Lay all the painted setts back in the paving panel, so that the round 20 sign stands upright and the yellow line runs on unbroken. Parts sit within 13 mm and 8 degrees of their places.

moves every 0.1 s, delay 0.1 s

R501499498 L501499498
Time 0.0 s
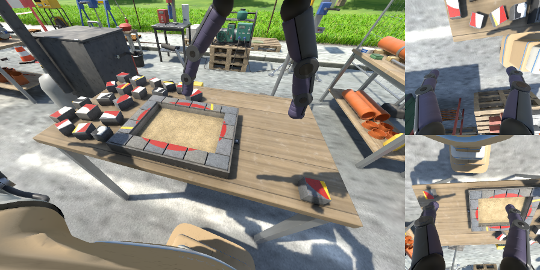C546 R513523295500600500406500534126t500426646i500574647e555479251 L347537329500600500594500466126t500575646i500426647e387490284

R501498498 L501497498
R501495498e499500505 L501494498e497500501
R501490498e499496507 L501489498e495496501
R501485498e499492507 L501485498e494492501
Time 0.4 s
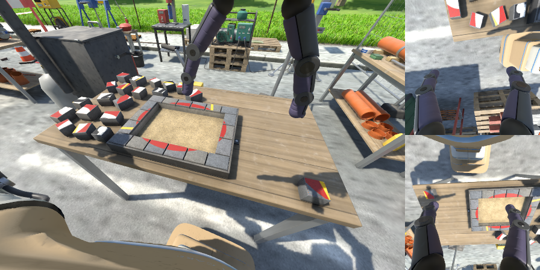C546 R513523295500600500406500534126t500426646i500574647e555480251 L347537329500600500594499466126t500575646i500426647e387491284

R501481498e498488507 L501481498e495488501
R500478498e498485506 L501477498e495485501
R501475498e498483504 L501474499e496484501
R501473498e498482502 L501472498e496485501
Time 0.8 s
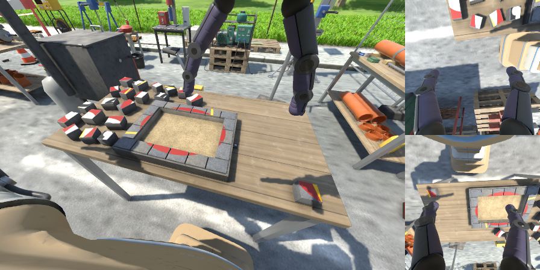C546 R514523296500600500406500534126t500426646i500574647e556482254 L348536330500600500594500466126t500575646i500426647e386494285

R501474498e498481501 L501474498e496484501
R501477498e497480499 L501477498e497483501
R501479498e497480498 L501478498e498483502
R501481498501500500500e497481499 L502480498e497485502
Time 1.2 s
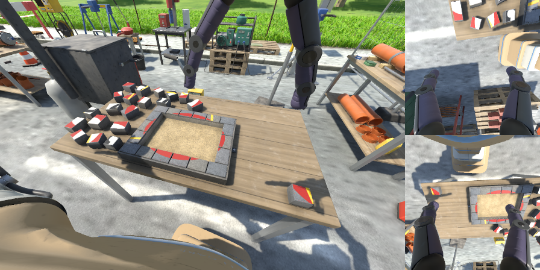C546 R514521297500600500406500534126t500426646i500574647e556482255 L348535331501600500594499466126t500575646i500426647e385495286

R501479498e497481500 L502478499e497484502
R501478498e497481500 L501477499e498483502
R501478498e497481500 L501478498e498483501
R501480498e497481500 L501480498e497484501
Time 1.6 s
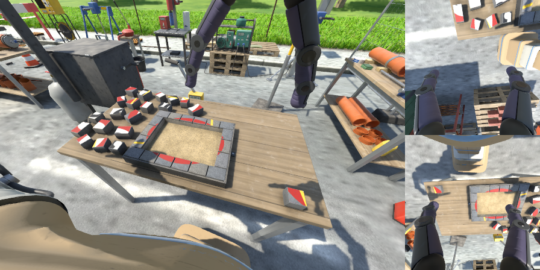C546 R515521298500600500406500534126t500426646i500574647e556482255 L349535332501600500594499466126t500575646i500426647e385496287

R501479498e497481500 L501479498e498484502
R501479499e498481501 L501478498e498483502
R501478498e498480501 L502477498e498482501
R501478498e498480500 L502477498e498483502
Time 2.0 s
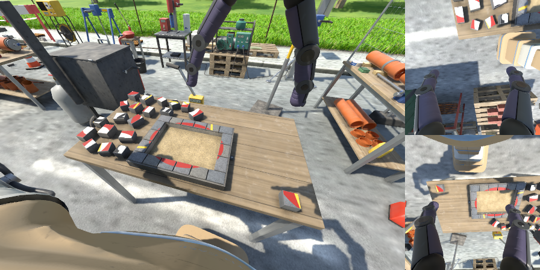C546 R515522299500600500406500534126t500426646i500574647e556482255 L349536333501600500594499466126t500575646i500426647e385497287

R501479498e497480500 L501478498e498483502
R501479498e498480500 L501479498e498483502
R501477498e498480501 L501477498e498483502
R501478498e498481501 L502477498e498483502
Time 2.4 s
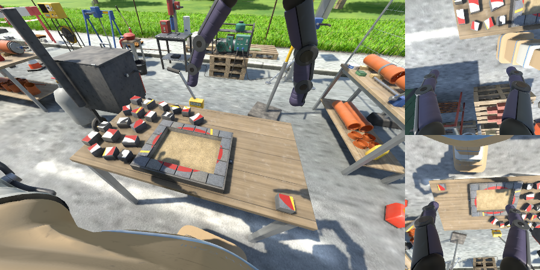C546 R515522299500600500406500534126t500426646i500574647e556481255 L349536333500600500594499466126t500575646i500426647e385497288

R501478498e498480500 L502477498e498482502
R501478498e498480500 L501478498e498483502
R501479498e498481501 L501479498e498484502
R501479498e498482502 L502478498e498484502
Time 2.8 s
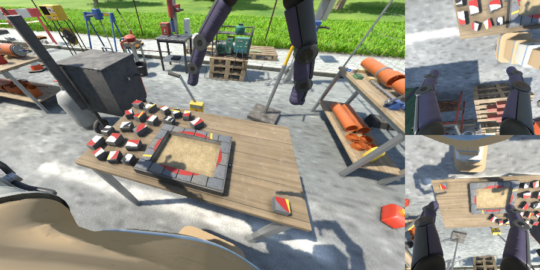C546 R515522300500600500406500534126t500426646i500574647e556481254 L349536334501600500594499466126t500575646i500426647e384498289

R501478498e498481502 L502477498e498483502
R502480498e498481502 L502479498e498483502
R502484498e498481501 L501483498e497484502
R501488498e497485501 L501488497e497489502
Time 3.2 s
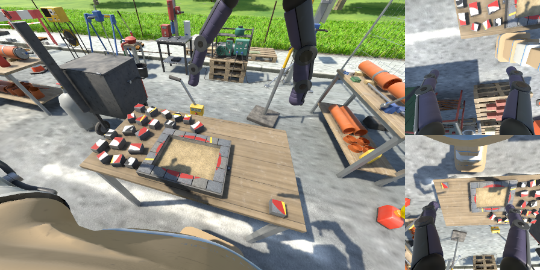C546 R516522300500600500406500534126t500426646i500574647e556481254 L349536334500600500594499466126t500575646i500426647e384499289

R500493498e498494502 L502493497e498497502
R501497497e499500502
Re499502502 L502498498
hold
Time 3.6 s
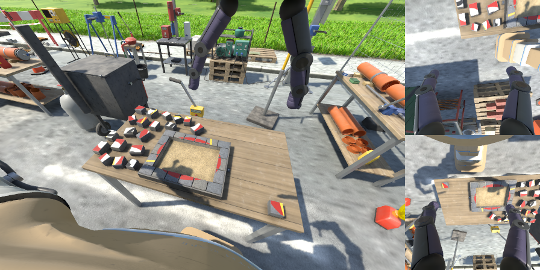C546 R516524300500600500406500534126t500426646i500574647e556480254 L349537334501600500594499466126t500575646i500426647e384499289

hold
hold
B501501497
R501499498 B505506486
B512514469
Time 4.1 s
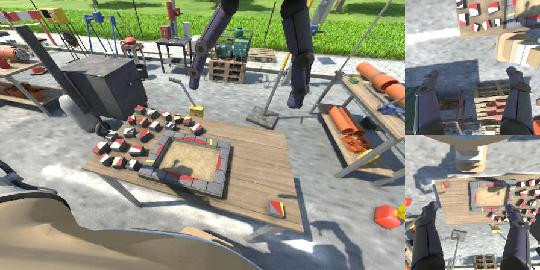C546 R516524300500600501406500534126t500426646i500574647e556480255 L349537334501600500594499466126t500575646i500426647e383499289

B519520453
R499500504499500500500 B523525442
B525527437
B525527437
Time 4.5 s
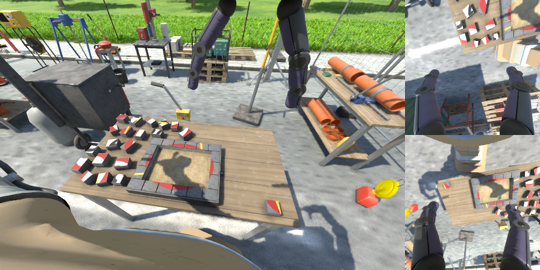C546 R515524301500600500406500534126t500426646i500574647e556481255 L349538335501600500594499466126t500575646i500426647e383499285

B522523445
B517518458
B510510475
hold
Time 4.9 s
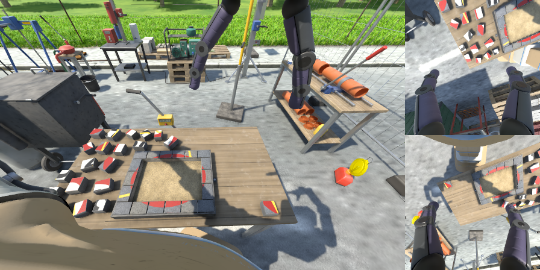C547 R516524300500600500406500534126t500426646i500574647e557480253 L350537334500600499594499466126t500575646i500426647e384498286

hold
hold
hold
hold
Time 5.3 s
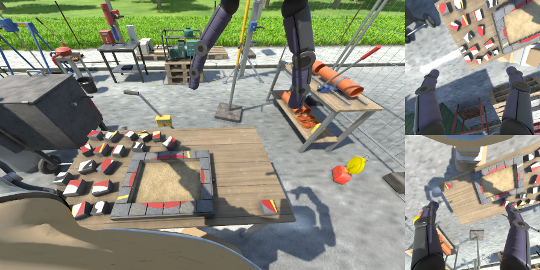C546 R516523300500600500406500534126t500426646i500574647e556480255 L349537334500600500594500466126t500575646i500426647e383498290

hold
hold
hold
hold
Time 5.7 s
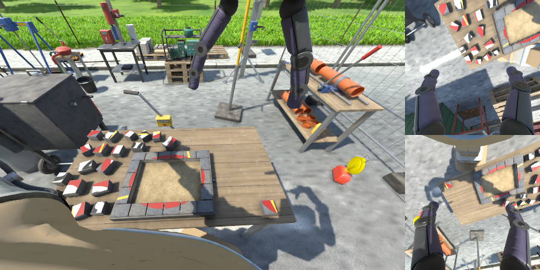C546 R515524300500600500406500534126t500426646i500574647e556480254 L349537334501600500594499466126t500575646i500426647e384499289

hold
hold
R500501498498504503500
R498503498495511507500
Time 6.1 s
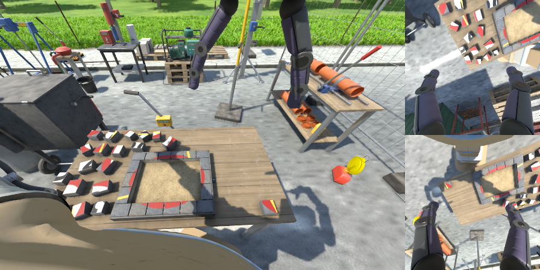C546 R515524300500600499406500535126t500426646i500574647e556480255 L349537334501600500594499466126t500575646i500426647e384499289

R496506499490519512500e515503507
R495508501486527517500e523503509
R495510506483535520500e530505511
R497512513479544521500e536508511
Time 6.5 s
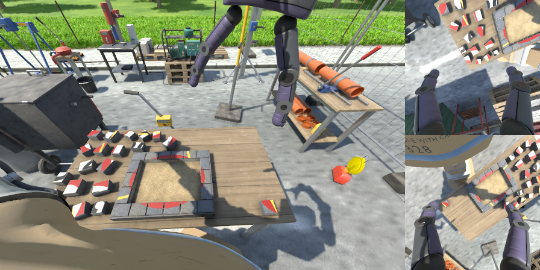C546 R512527301477596486424491565126t500426646i500574647e563481257 L350537334501600500594499466126t500575646i500426647e384499289

R502517521475550520500e541512511
R510524528472555517500e546516510
R522536532470559514500e549520508
R536551532469562508500e551524505
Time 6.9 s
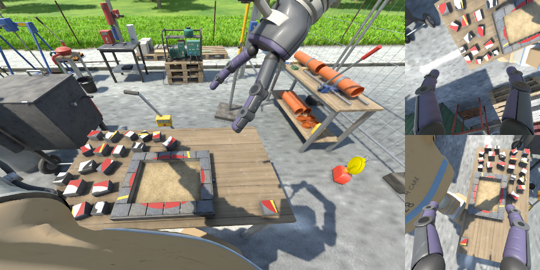C546 R513536312440578484492513599126t500426646i500574647e581486261 L349537334501600500594499466126t500575646i500426647e383499289

R549566525467563503500e552529502
R562581512467561496500e552532498
R571589494469556490500e548534494
R577591474471552485500e544535489
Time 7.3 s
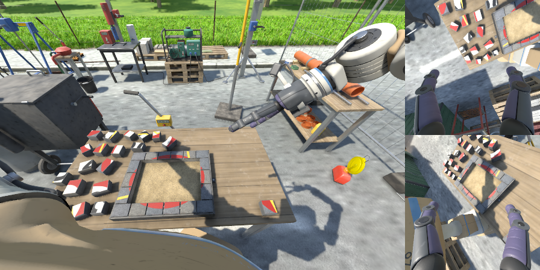C546 R535567321435576507567553552126t500426646i500574647e603498262 L349537334501600500594499466126t500575646i500426647e383499289

R579586457475546481500e539534485
R578576446478538477500e534532484
R574563440482531476500e528531484
R565547441486524478500e521525484
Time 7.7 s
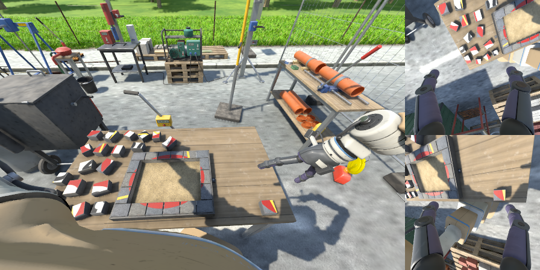C546 R569603303465593510591536482126t500426646i500574647e622513255 L349537334501600500594499466126t500575646i500426647e383499289

R557534446490518479500e517521485
R546523455493513482500e512517488
R534515466495508486500e508512492
R523508477496505491500e504508496
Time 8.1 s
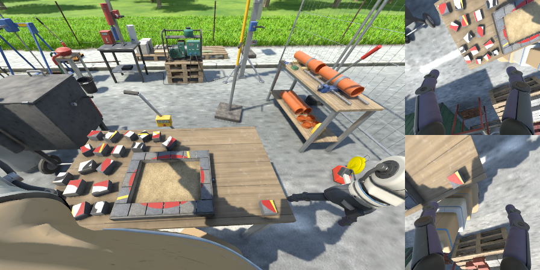C546 R592617282493600502589507455126t500426646i500574647e631523247 L349537334501600500594499466126t500575646i500426647e382499290

R512503487498502495500
hold
hold
hold
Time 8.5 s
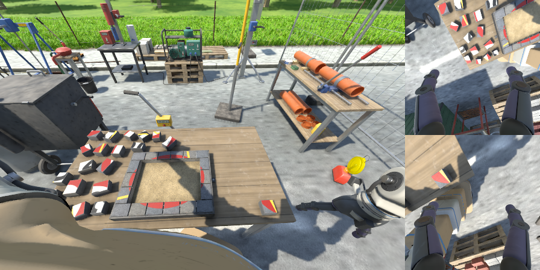C546 R597619277500600500588500453126t500426646i500574647e632525245 L349537334501600500594499466126t500575646i500426647e383499290

hold
hold
R501498498
hold
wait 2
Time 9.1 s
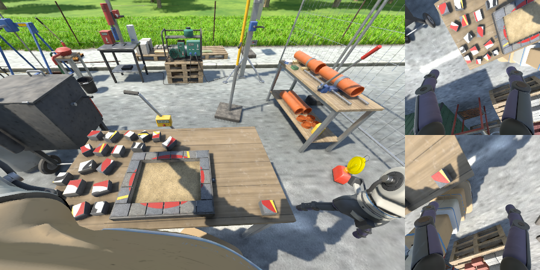C546 R597618277500600500588500453126t500426646i500574647e632525245 L349537334501600500594499466126t500575646i500426647e383499290

L501499498
L502501498501498498500
L504504498502495495500
L506508497503491491500
L508512498504487486500
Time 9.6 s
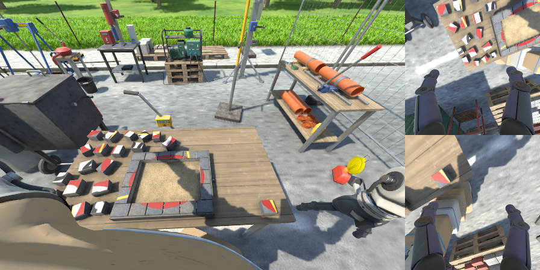C546 R597619277500600500588500453126t500426646i500574647e632525245 L350539334506600502596495471126t500575646i500426647e382500289

L511515499504484482500e490506488
L515518501503480479500e490506485
L519520504503478475500e488511484
L524520508501476472500
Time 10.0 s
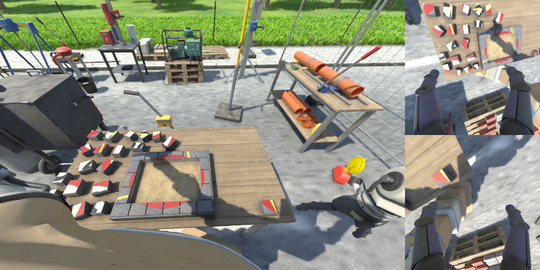C546 R597618277500600500588500453126t500426646i500574647e632525245 L356547336532594512595469496126t500575646i500426647e378502283

L528522511498474468500
L529526516495473465500
L532532522490471463500
L536536528484471462500
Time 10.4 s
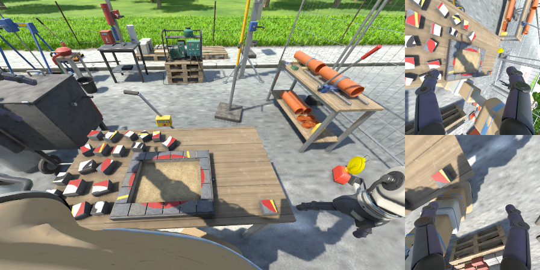C546 R597618277500600500588500453126t500426646i500574647e632525245 L369557343566570527562429532126t500575646i500426647e371512277

L542543537475470460500
L548557547463466460500
L558570552450466463500
L571576547443470470500
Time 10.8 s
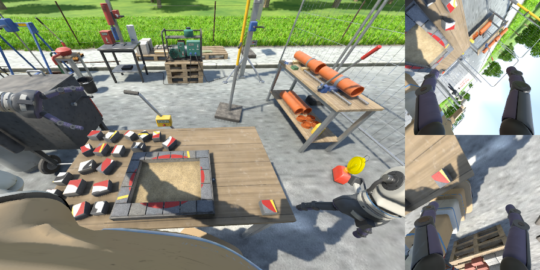C546 R597618278500600500588500453126t500426646i500574647e633525245 L389579362583540540492439579126t500575646i500426647e367530280

L584577536439474479500e518536539
L590571519439480490500e525523544
L587558504444485502500e531509547
L583551494445486513500e538499552
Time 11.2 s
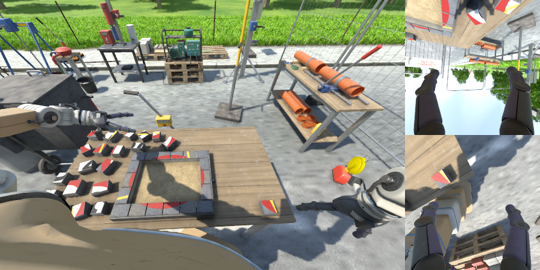C546 R597619277500600500588500453126t500426646i500574647e632525245 L421609374583547532455520587126t500575646i500426647e374546295

L566537486454488523500e541489547
L536523481467490528500e537485539
L515511483477491531500e537479531
L499500487484491532500e536476527
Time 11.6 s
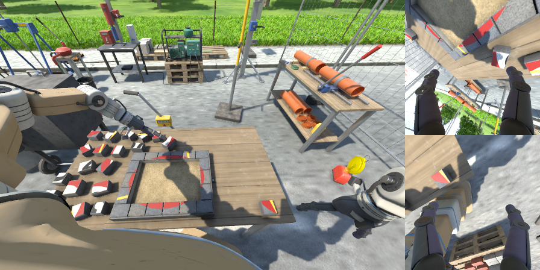C547 R597619277500600500588500453126t500426646i500574647e632525245 L445626368557582503430547553126t500575646i500426647e388543314

L489492492491491532500e534474522
L483487497496492529500
L482484500499493524500
L484484501501494519500
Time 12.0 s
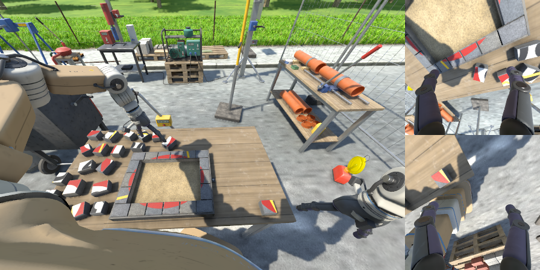C546 R597618277500600500588500453126t500426646i500574647e632525245 L438623366517599498409516538126t500575646i500426647e401532323

L488487501502496513500
L493492500501498507500
hold
L500499499
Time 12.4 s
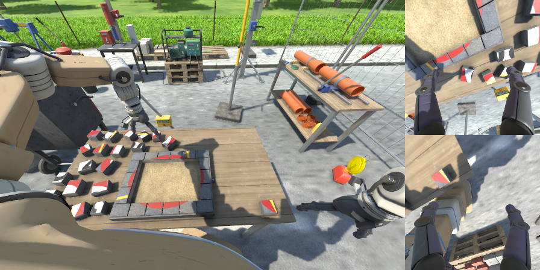C546 R597618277500600500588500453126t500426646i500574647e632525245 L433618367500600500406500533126t500575646i500426647e405528325

hold
hold
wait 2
L500498497
L500497497
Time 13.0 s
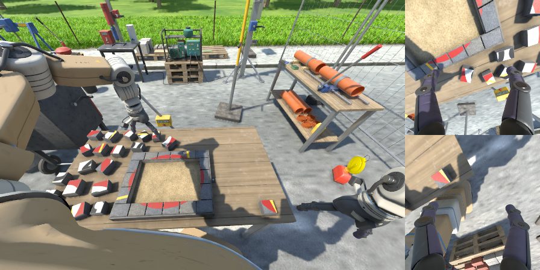C546 R597618277500600500588500453126t500426646i500574647e632525245 L433619367500600500406500533126t500575646i500426647e406528325

hold
hold
L499499498t500499500i500501500
L493501496t500488500i500512500
L484505493
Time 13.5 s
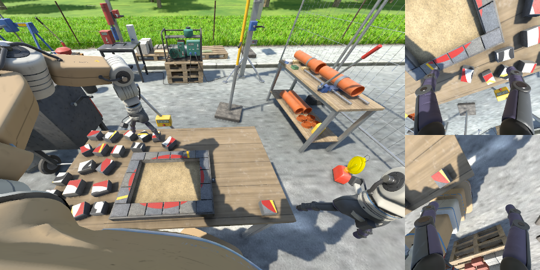C546 R597618277500600500588500453126t500426646i500574647e632525245 L433618366500600500406500533126t500574646i500426647e405528324

L470510489t500490500i500511500e482503491
L458514487t500493500i500510500
L450518484t500494500i500504500
L446520483t500495500i500504500e471517480
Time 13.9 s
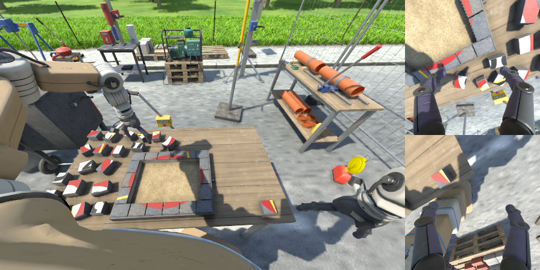C546 R597619277500600500588500453126t500426646i500574647e632525245 L421623363500600500406500533102t500560647i500441647e397530320

L446521483t500502500i500506500e473517479
L445522482t500491501i500523500e476518479
L445523482t500499500i500503500
L447523483t500485499i500516499
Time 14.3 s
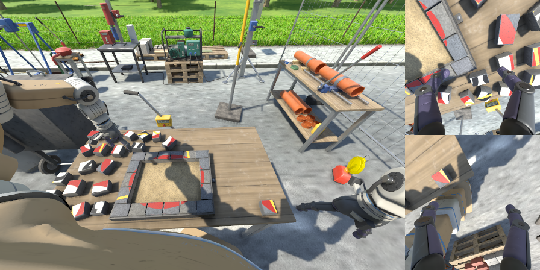C546 R597618277500600500588500453126t500426646i500574647e632525245 L398633356501600500406501534088t500556647i500451647e384537310

L452522484t500503499i500489499
L458520486
L468516489
L480510493
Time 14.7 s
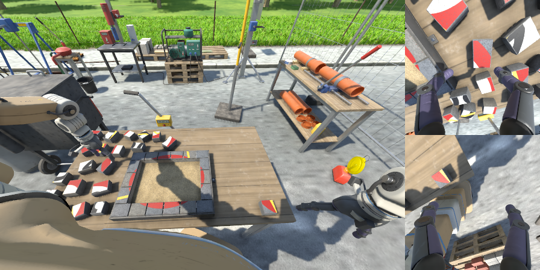C546 R597619277500600500588500453126t500426646i500574647e632525245 L377644349501600500406501534085t500552646i500451647e380542305

L491504496
L498500497500500501500
L500498498
hold
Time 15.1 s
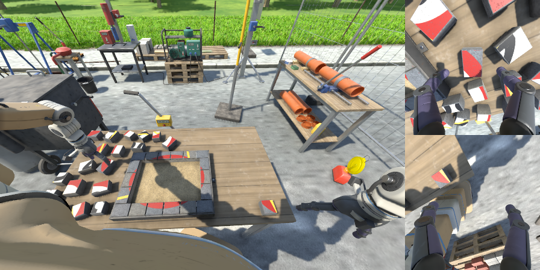C546 R597619277500600500588500453126t500426646i500574647e632525245 L371647348500600500406500534092t500555646i500446646e379543304

L501499499t500491500i500506500
L502507499t500485500i500513500
L502515500501500500500
L501520500t500494500i500512500e508515506
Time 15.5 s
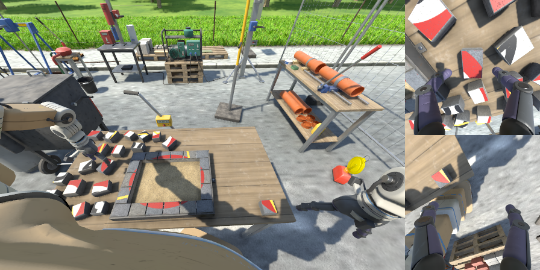C546 R597619277500600500588500453126t500426646i500574647e632525245 L371650348500600500406500534073t500544646i500454646e380544305

L501520499i500512500e508517506
L501515499t500498500i500512500
L501509499t500490500i500505500
L500504499t500489500i500505500
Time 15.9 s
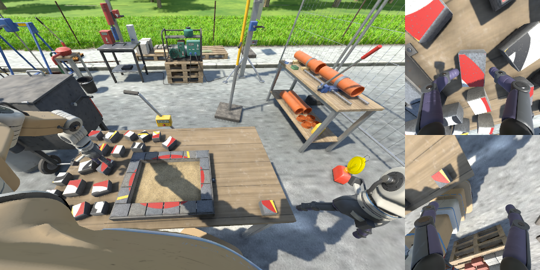C546 R597618277500600500588500453126t500426646i500574647e632525245 L371658348500600500406500533055t500539646i500468647e383550307

Lt500495499i500510498
L501498499t500488496i500526492
Lt500480493i500536486
Li500532487
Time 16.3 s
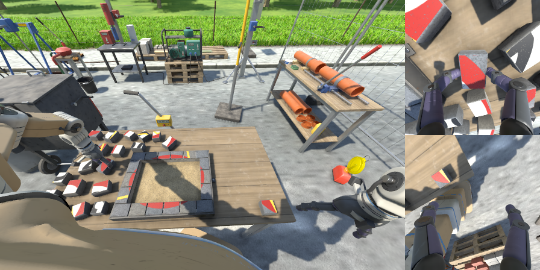C546 R597618277500600500588500453126t500426646i500574647e632525245 L371659348500600500406500533044t500533646i500472646e383551307

Lt500476493i500534487
Lt500477493i500533488
Lt500479494i500532489
Lt500480494i500530489
Lt500481495i500528490
Lt500482496i500527491
L502496499t500483496i500526492
Lt500483496i500525492
Lt500484496i500524492
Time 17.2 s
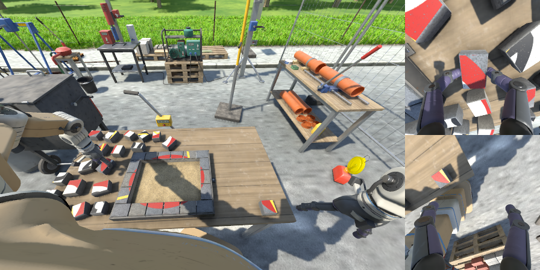C546 R597618277500600500588500453126t500426646i500574647e632525245 L372659348500600500406500534044t500533646i500472646e384551307

L500497498i500523493
Lt500485496i500522493
L500491498t500486497i500521494
L501482498
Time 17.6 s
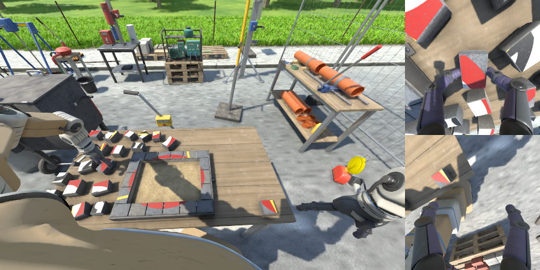C546 R597618277500600500588500453126t500426646i500574647e632525245 L372658348500600500406500534044t500533646i500472646e383551307

L502469499500502501500
L504455498500506501500
L514454495500515500500t500487497i500520494
L530463489500528500500i500519494
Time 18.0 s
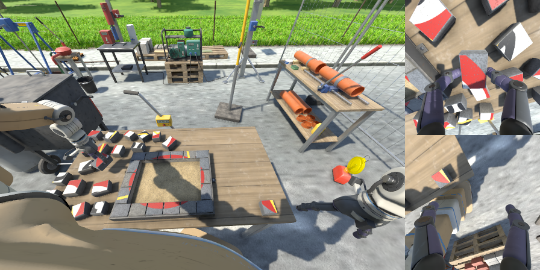C546 R597618277500600500588500453126t500426646i500574647e632525245 L373644348499600501408499540044t500533646i500472647e379544303

L543475485499538500500t500488497
L549487483499543500500
L551494484499547499500t500487497
L549497484499548499500t500486497
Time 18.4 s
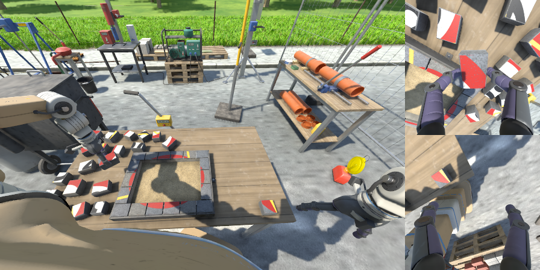C546 R597618277500600500588500453126t500426646i500574647e632525245 L391636342499600501445499584045t500533646i500472647e375540297

L545498484499547500500
L543498484499547500500e510497516
L542498485499546499500e513496518
L541497486500546499500e515498519
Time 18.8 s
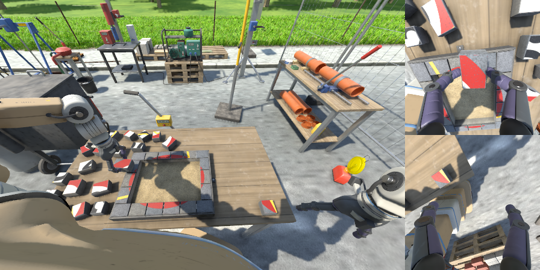C546 R597618277500600500588500453126t500426646i500574647e632525245 L410636336499600500513500599044t500533646i500472647e377540302

L541498486500547500500e518500521
L539498486499547500500t500488497e521499523
L539497486499546499500e522498522
L540497486500547499500e526498523
